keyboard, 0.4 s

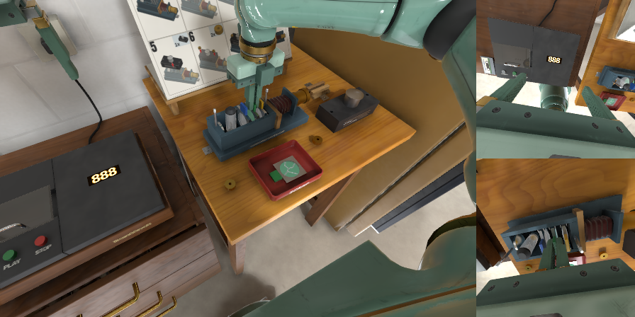R 34 355 419, -2 100 -1, 86 2 50, 5. L -301 189 271, 0 100 0, 89 0 45, 110. Base. Camera 454, 0 81 58, 100 0 0

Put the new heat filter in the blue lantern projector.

R> d3 f2 w4 i1 l1 z15
